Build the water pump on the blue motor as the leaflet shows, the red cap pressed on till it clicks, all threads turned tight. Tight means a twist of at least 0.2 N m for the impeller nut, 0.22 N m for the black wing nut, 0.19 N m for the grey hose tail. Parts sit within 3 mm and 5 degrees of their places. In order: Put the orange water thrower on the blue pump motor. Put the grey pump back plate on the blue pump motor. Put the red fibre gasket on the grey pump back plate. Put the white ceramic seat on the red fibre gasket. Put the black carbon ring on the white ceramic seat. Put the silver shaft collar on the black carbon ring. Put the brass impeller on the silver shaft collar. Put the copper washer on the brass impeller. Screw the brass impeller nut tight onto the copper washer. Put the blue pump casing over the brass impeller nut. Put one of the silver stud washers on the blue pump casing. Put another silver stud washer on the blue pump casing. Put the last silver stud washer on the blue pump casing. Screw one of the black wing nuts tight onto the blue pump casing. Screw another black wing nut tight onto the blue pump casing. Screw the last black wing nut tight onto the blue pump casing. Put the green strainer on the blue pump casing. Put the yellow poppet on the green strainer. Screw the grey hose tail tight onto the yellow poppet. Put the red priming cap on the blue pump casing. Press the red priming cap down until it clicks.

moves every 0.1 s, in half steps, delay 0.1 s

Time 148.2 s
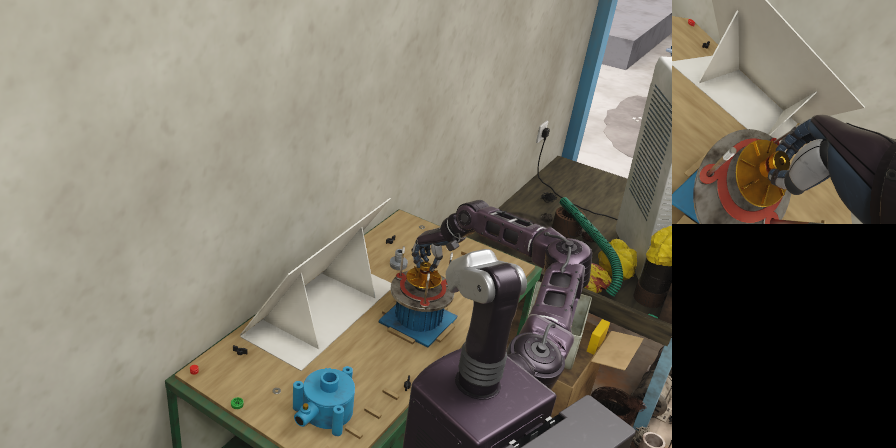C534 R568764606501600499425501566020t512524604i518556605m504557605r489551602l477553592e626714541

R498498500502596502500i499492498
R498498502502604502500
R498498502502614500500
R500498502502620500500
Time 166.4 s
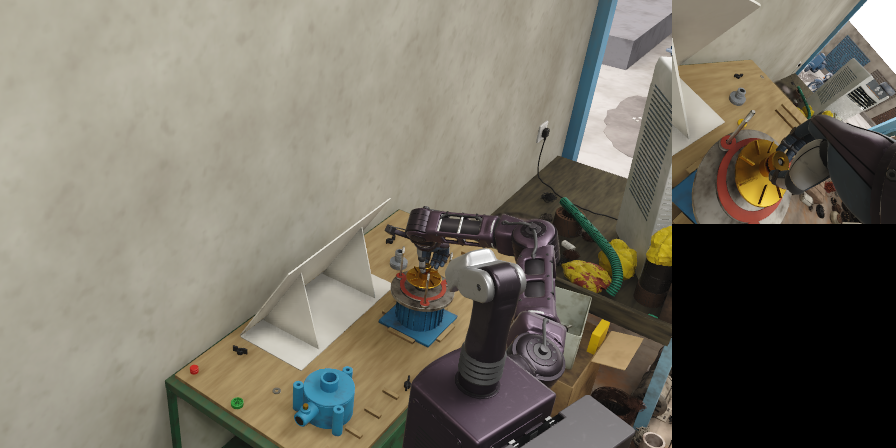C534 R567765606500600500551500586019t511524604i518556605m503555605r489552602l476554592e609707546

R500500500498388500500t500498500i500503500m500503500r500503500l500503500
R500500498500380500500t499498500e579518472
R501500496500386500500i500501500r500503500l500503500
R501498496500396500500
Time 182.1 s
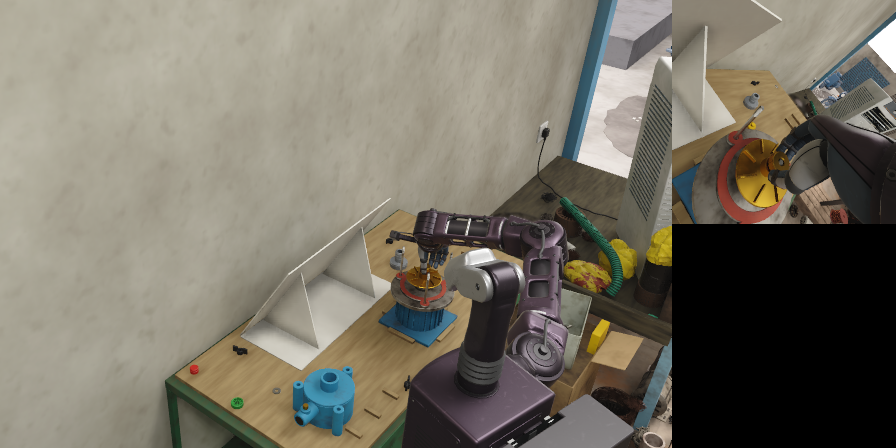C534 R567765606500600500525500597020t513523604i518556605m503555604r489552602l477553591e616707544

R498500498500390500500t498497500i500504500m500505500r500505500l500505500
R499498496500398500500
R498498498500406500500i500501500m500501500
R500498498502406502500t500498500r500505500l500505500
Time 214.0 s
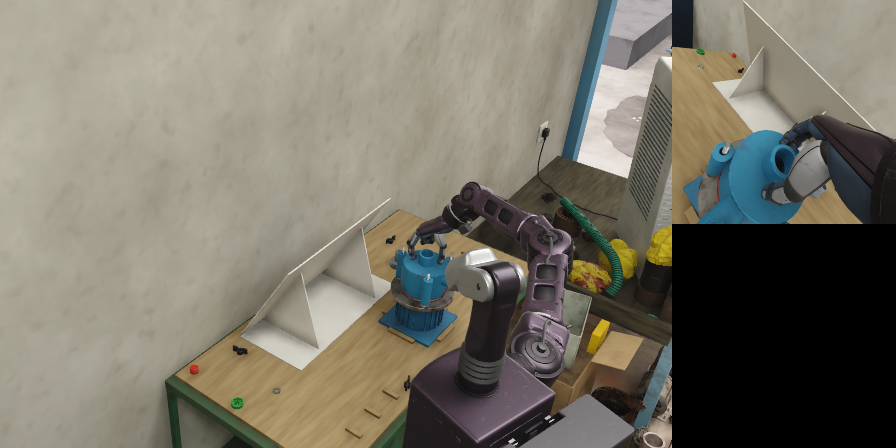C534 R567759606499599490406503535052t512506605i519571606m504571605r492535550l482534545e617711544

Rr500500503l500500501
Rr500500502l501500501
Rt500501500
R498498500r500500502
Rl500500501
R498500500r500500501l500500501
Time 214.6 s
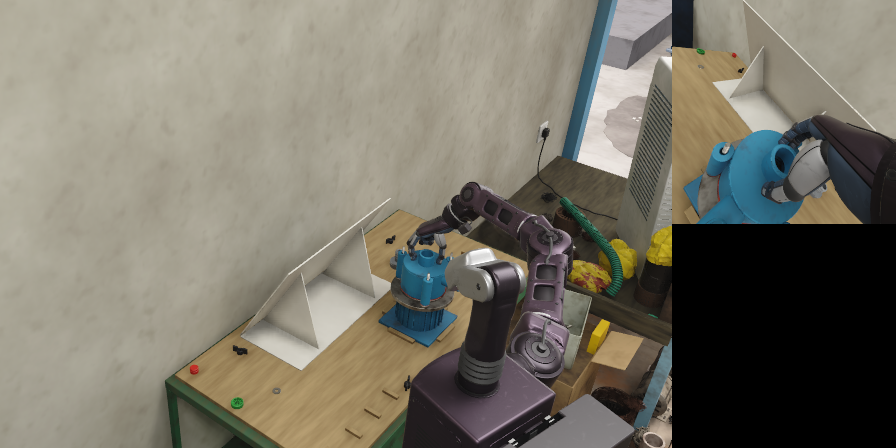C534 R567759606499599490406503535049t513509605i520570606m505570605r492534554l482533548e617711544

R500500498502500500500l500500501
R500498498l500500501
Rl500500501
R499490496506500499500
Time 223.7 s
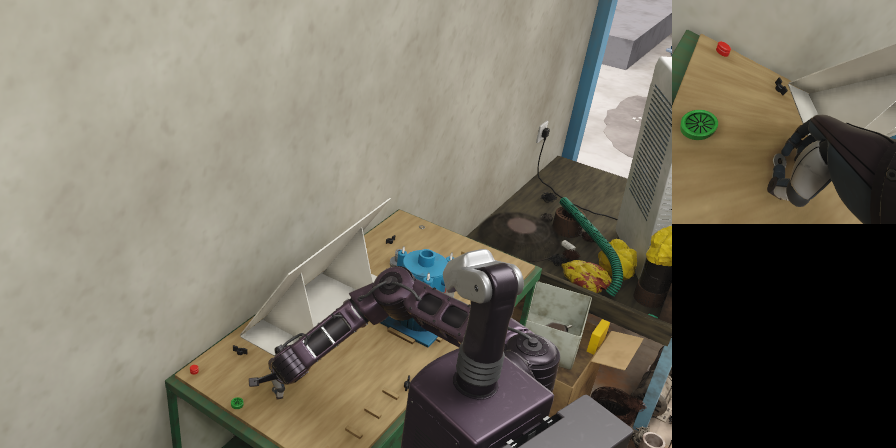C534 R480807542499600503478497598007t515524591i515551592m505537554r492533550l482533545e542727531

R527398517
R533394520
R535396521e547422521
R537392521m500501500r500501499e550418515
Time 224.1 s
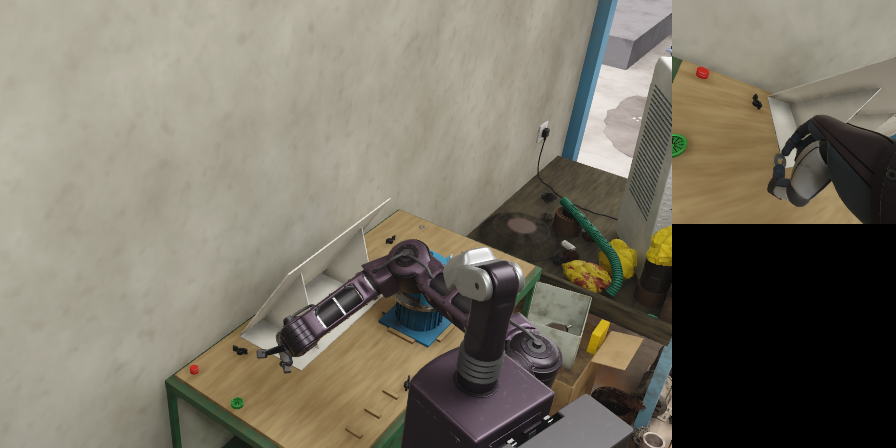C534 R485788545499600503478497598007t515524591i515551592m505537554r492534549l482534544e549713536

R537392521e546406503
R535392521e543396490
R540398524e549406487
R549406530e566430496
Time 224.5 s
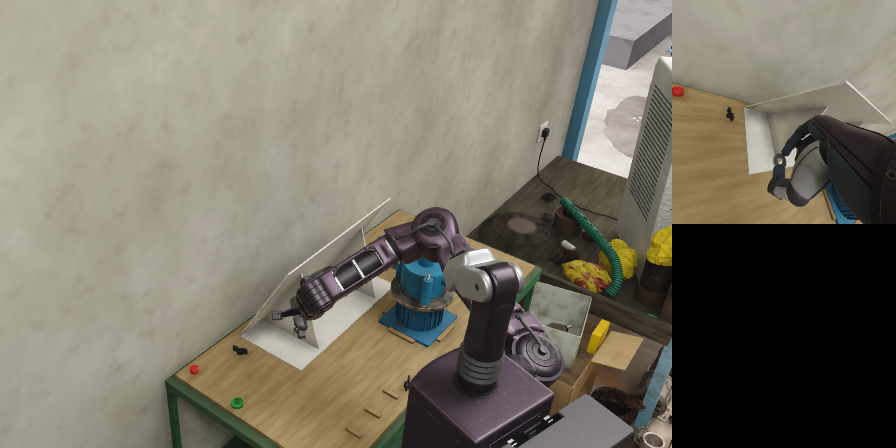C534 R492767550499600503478497598007t515524591i515551592m505538554r492535548l482534544e559694537

R564426540
R580452552
R589478557
R592492560
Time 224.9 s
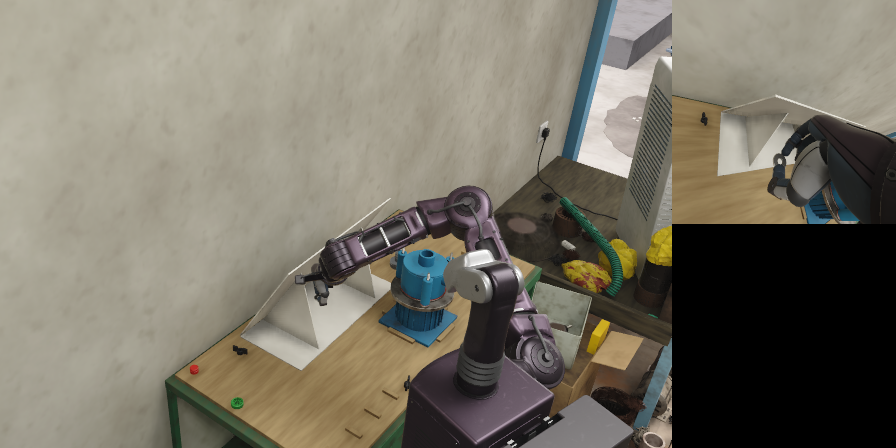C534 R505752558499600503478497598007t515524591i515551592m505538554r492535548l482534544e574684539

R592500560
R592500560
R592500560
R594500560
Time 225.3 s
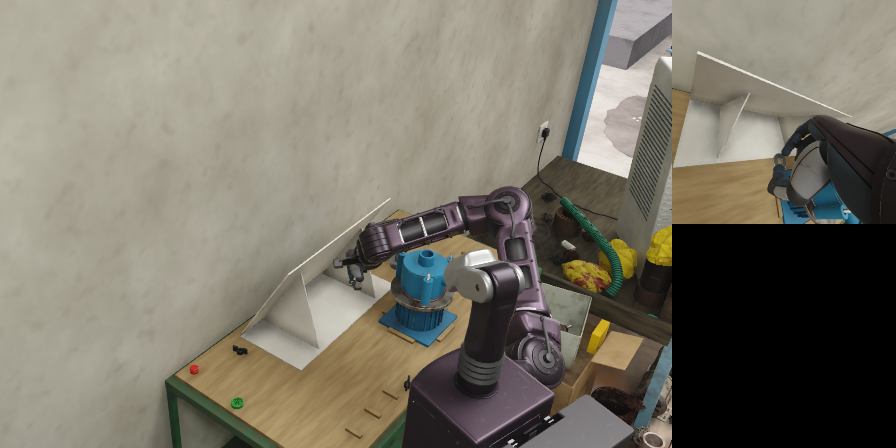C534 R523751571499600503478497598007t515524591i515551592m505538554r492535548l482534544e594687542

R594502560e594540499
R592500560502502500500e591546495
R592500560e581548491
R592500560e576548486
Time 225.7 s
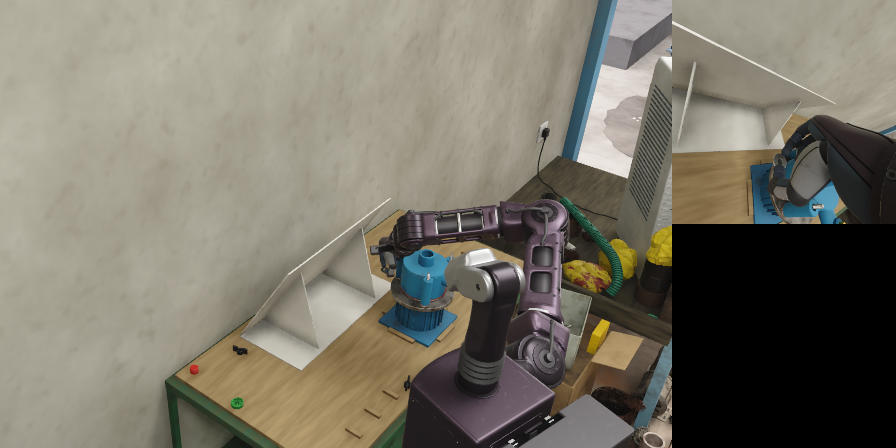C534 R543751583499600503478497598007t515524591i515551592m505538554r492535548l482534544e613694542

R593498558
R592500560
R592500560
R591502560
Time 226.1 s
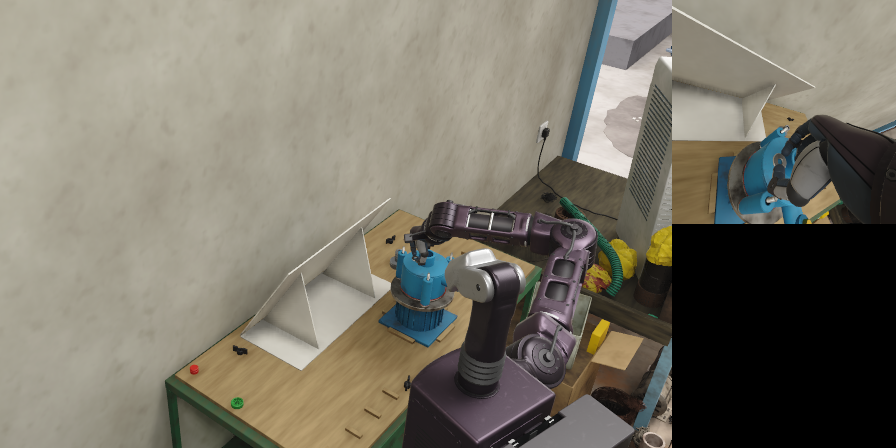C534 R562751596499600503479497598007t515524591i515551592m505538554r492535548l482534544e627703539

R583504554
R572506548
R558506537
R546506527
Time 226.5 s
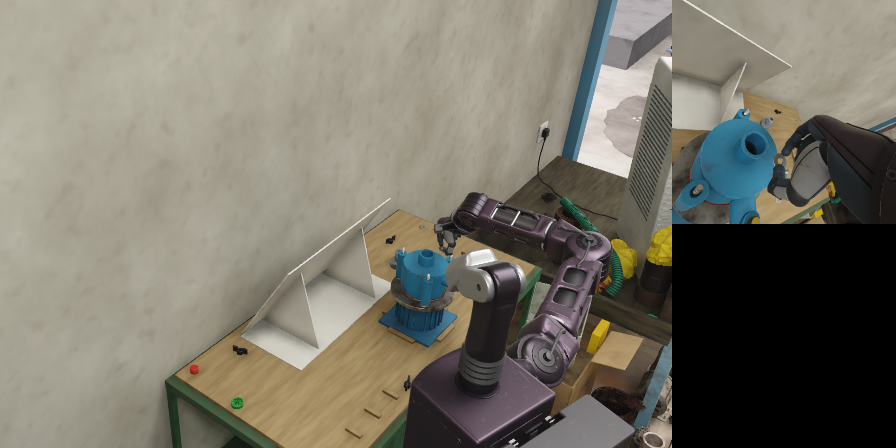C534 R579753608499600503479497598007t515524591i515551592m505538554r492535548l482534544e633707536

R527502517
R511500506
hold
R498500498
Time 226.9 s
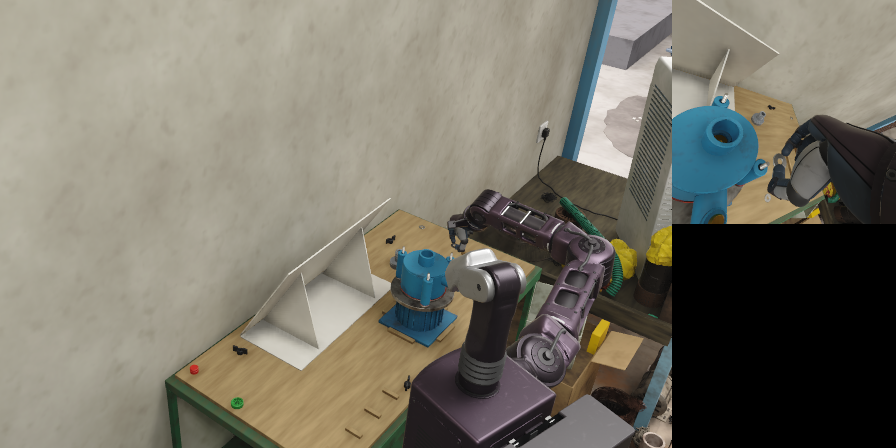C534 R585754612499600503479497598007t515524591i515551592m505538554r492535548l482534544e634709536

hold
hold
R496506497496500499500
R494514497492500499500
R494518499492500499500
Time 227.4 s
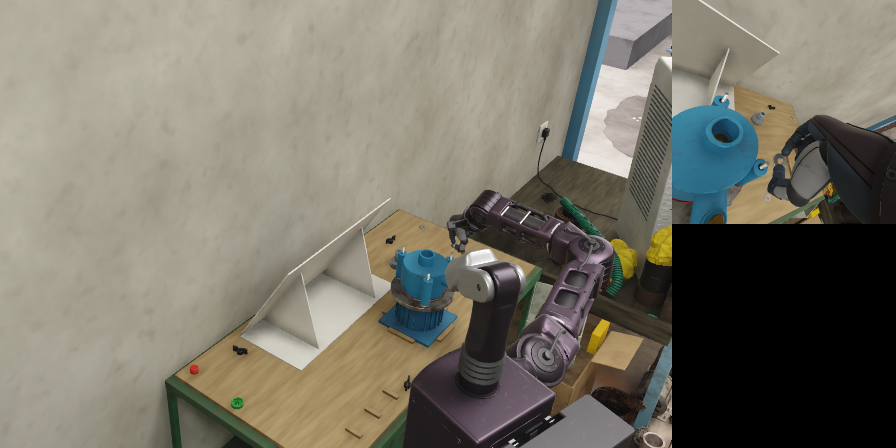C534 R585754612499600502479497598007t515524591i515551592m505538554r492535548l482534544e634709536

R496518499
R498510498
hold
hold
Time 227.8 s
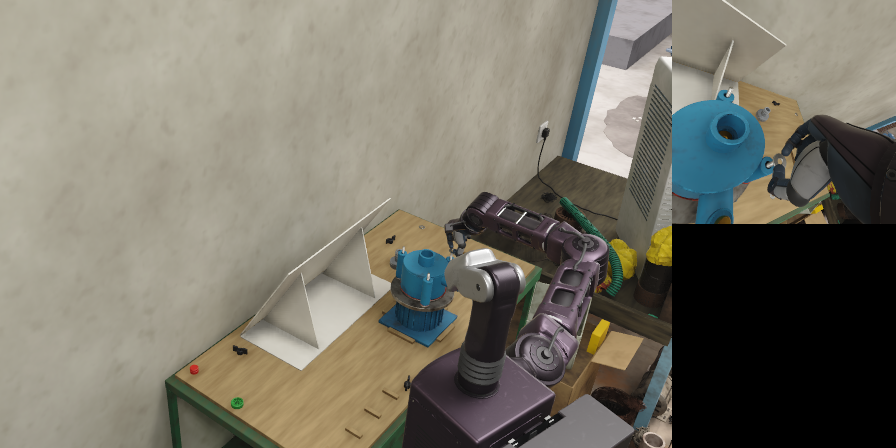C534 R585758612500600499479501598007t515524591i515551592m505538554r492535548l482534544e632709537

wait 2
R498500498
hold
R498502498
hold
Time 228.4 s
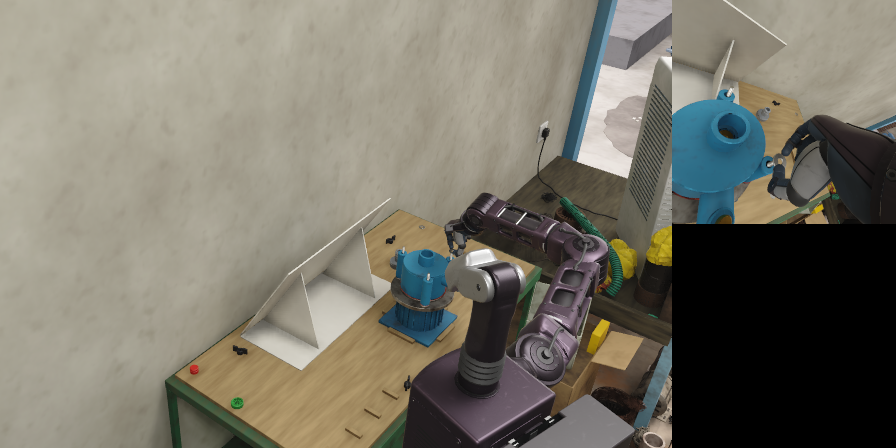C534 R585758612500600499479501598007t515524591i515551592m505538554r492535548l482534544e632709537

R498502498
R498504498
R498506498
R498508498
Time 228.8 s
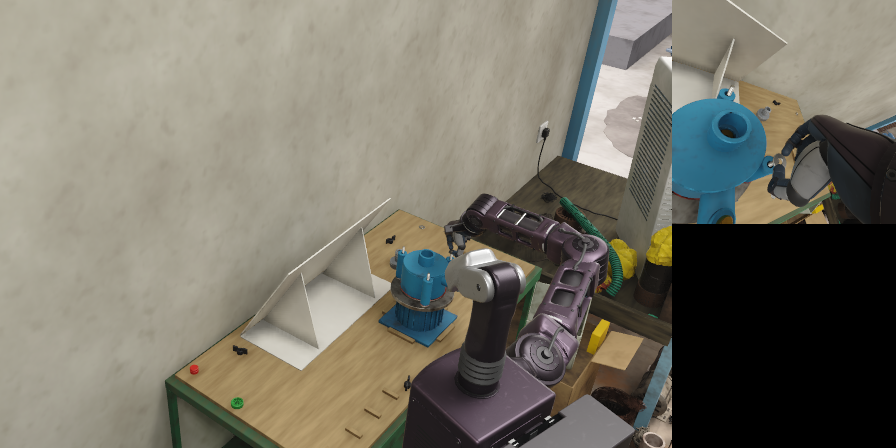C534 R585759612500600499479501598007t515524591i515551592m505538554r492535548l482534544e632709537

R500510498
R500512498t499503498i500496498
R501512496t500501499i500499499
R501512496t500499500i500501500
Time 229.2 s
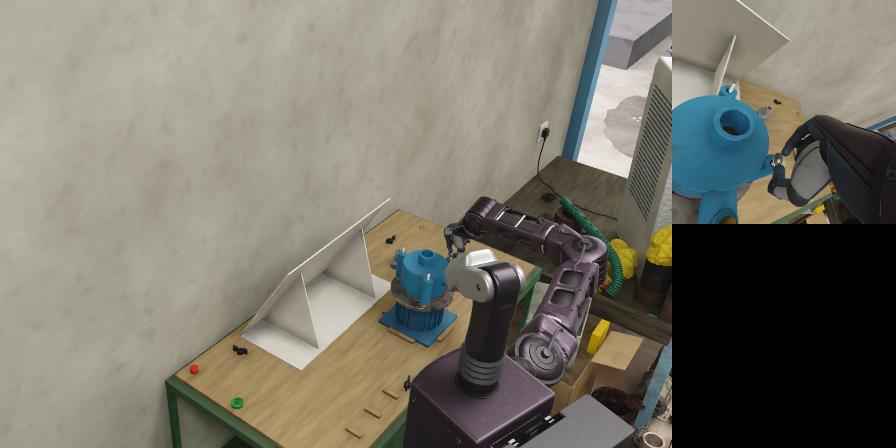C534 R584761612500600499479501598007t515524591i515551592m505538554r492535548l482534544e632710537

Rt500496500i500503500
Rt500494500i500505500
R496498497t499496500i499507500m500499504r500499503l500500502
Rm500500505l500499503
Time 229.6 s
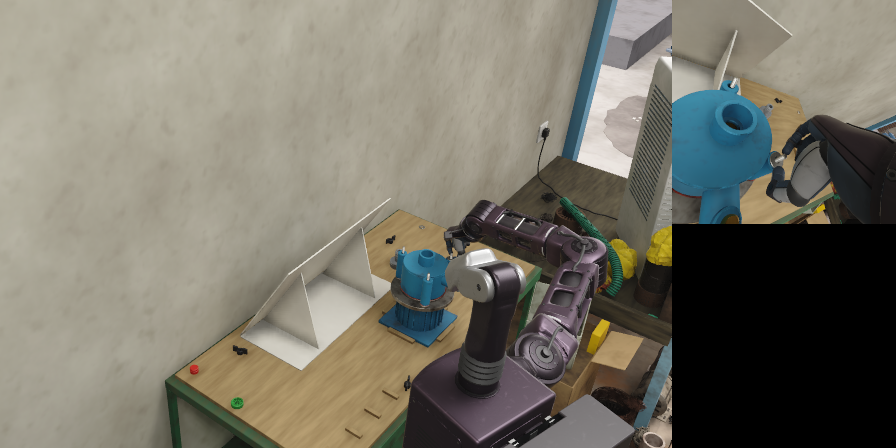C534 R585762612500600499479501598012t515521591i515554592m505538554r492535548l482534544e632710537

Rm500500505
Rm500500504r500500502
Rm500499503l500500501
R499486496r500500502l500500501
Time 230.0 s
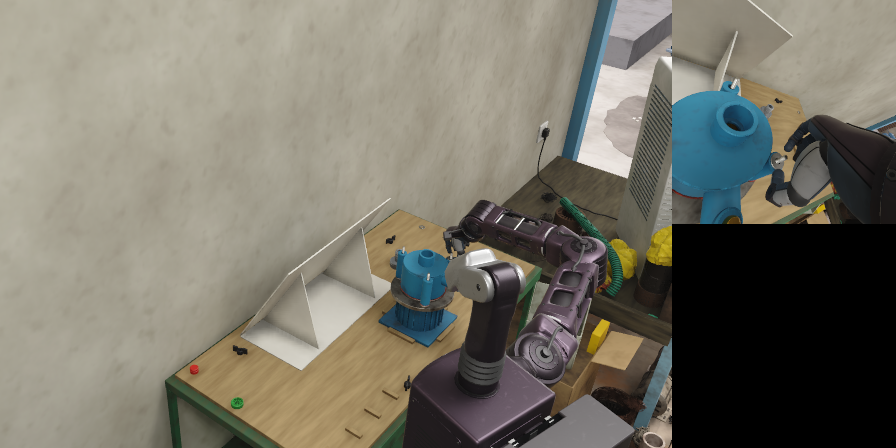C534 R584762612500600499479501598016t514519591i514559592m505537560r492534551l482533547e632710537

R497462493500498500500l500500501
R490448480500490500500t500499500i500501500r500500503l501500503
R480452456500476498500
R469466435500464498500i500501500l500500501
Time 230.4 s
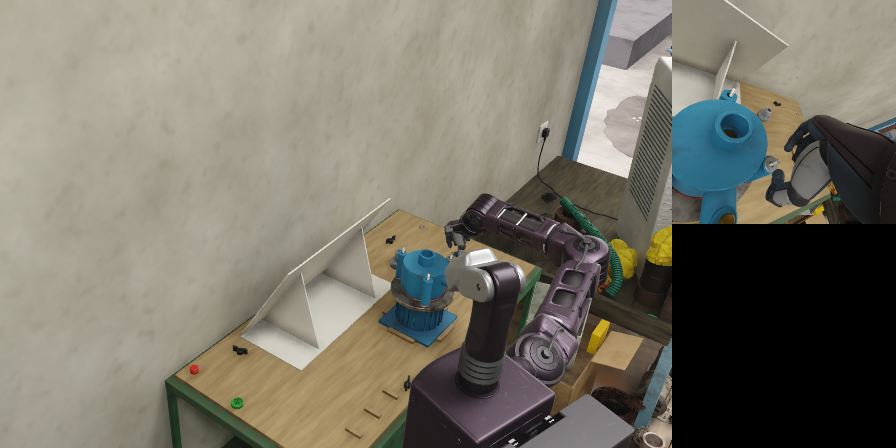C534 R584757611500600499477501597016t514519591i514559592m505536562r492534554l482533548e633709536

R467482425500460500500
R465494424502458502500
R465498424502458502500
R463498426502458502500
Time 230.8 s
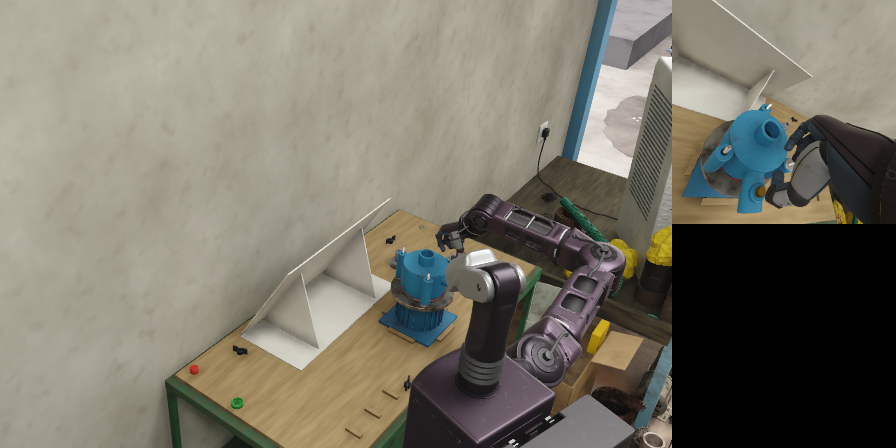C534 R578752597500600500453500588017t514518591i514560592m505536562r492534555l482533550e639711532

R463498426502458502500
R463500424502458502500
R465498426502458502500
R467498429500460502500
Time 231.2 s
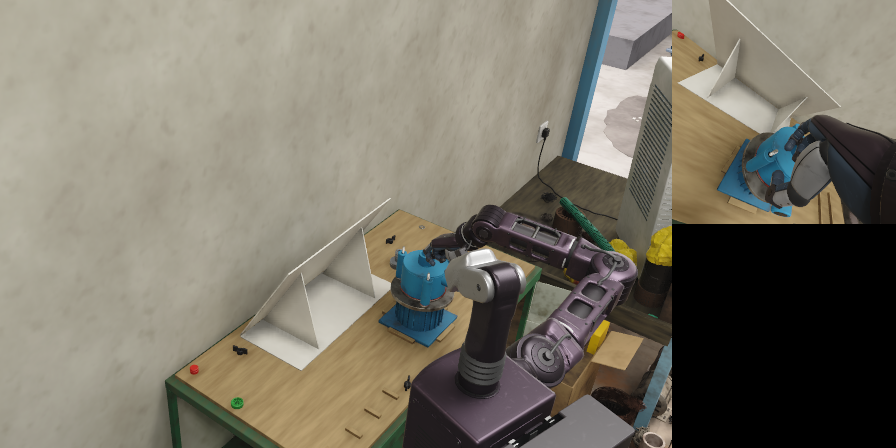C534 R571752583499600502429498571017t514518591i514560592m505536562r492534555l482533550e644714529

R469500435500464500500
R474500444500470500500
R478500455498476500500
R485500471498484500500
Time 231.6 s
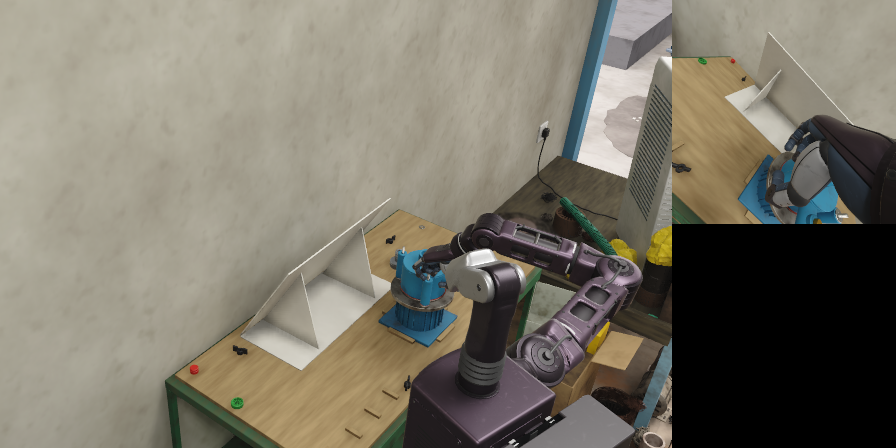C534 R565752570498600502414497551017t514518591i514560592m505536562r492534555l482533550e645715527

R493500484
hold
hold
R498498500
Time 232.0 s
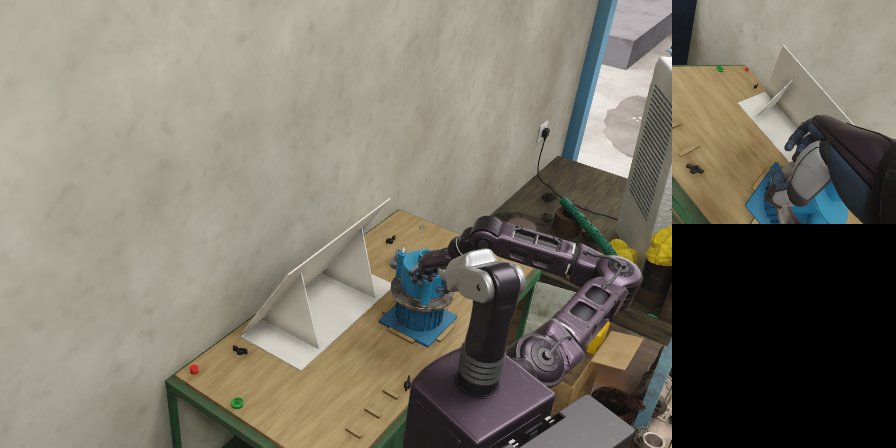C534 R564752566498600501410497544017t514518591i514560592m505536562r492534555l482533550e645715527

hold
hold
hold
R496500499
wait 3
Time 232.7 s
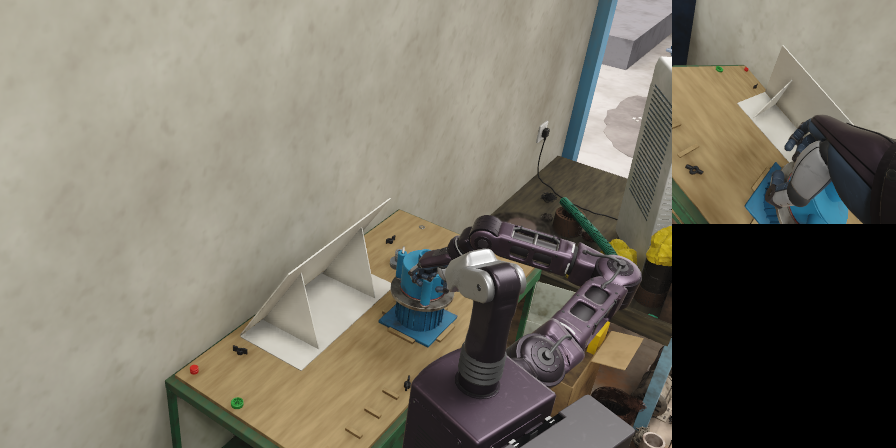C534 R563752566498600501410497544017t514518591i514560592m505536562r492534555l482533550e645715528

R498498498
B500497501
B501492502
B502487504
B503481505
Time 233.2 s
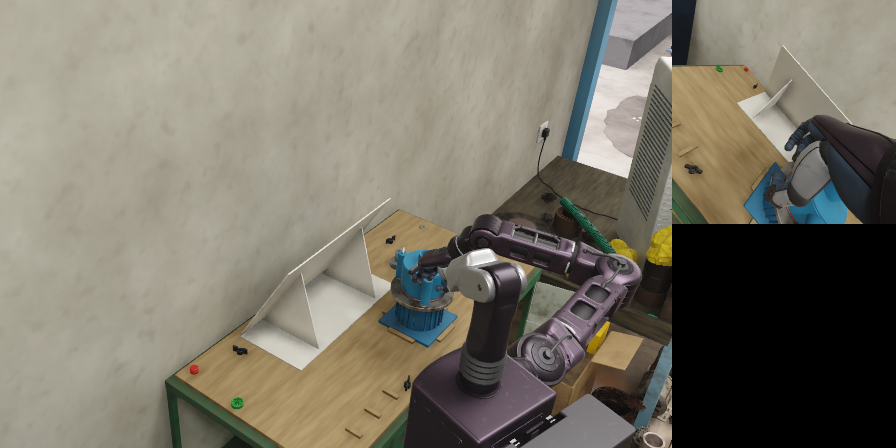C534 R564752567498600501410497544017t514518591i514560592m505536562r492534555l482533550e646715529

B504475507
B505469509
B506465510
B506460511
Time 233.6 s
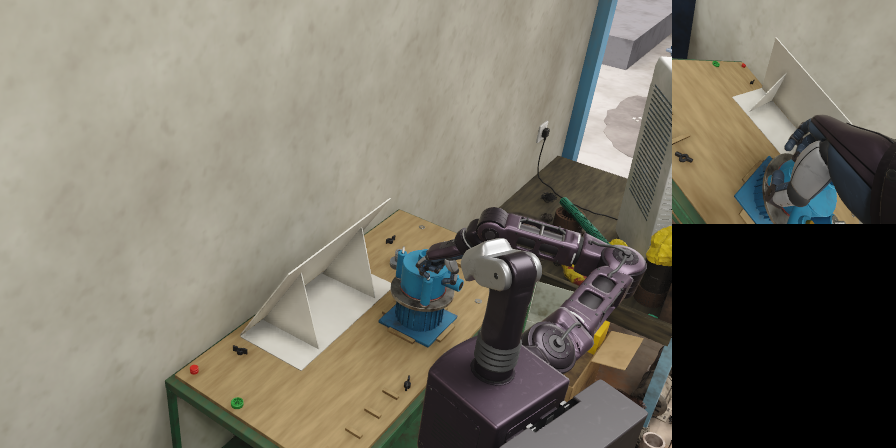C534 R569752575498600501409497542017t514518591i514560592m505536562r492534555l482533550e651715537

B507456512
B508452514
B509449515
B509445516
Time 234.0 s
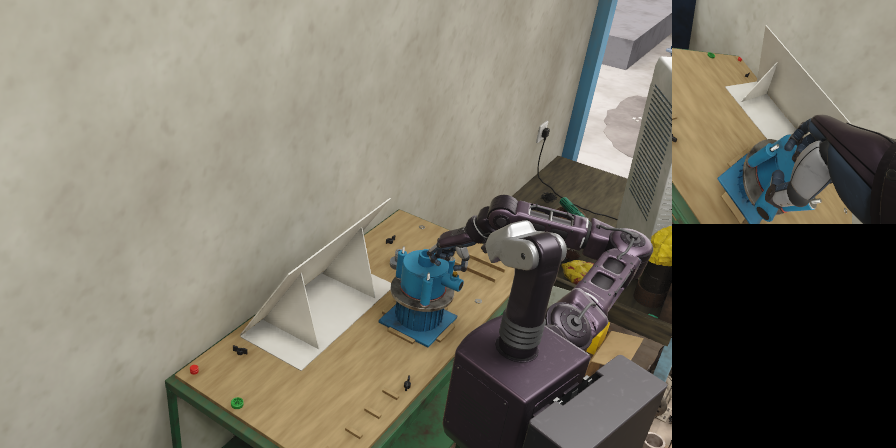C534 R577752588498600501408497539017t514518591i514560592m505536562r492534555l482533550e660715553

B509442516
B510439517
B511438518
B511437519
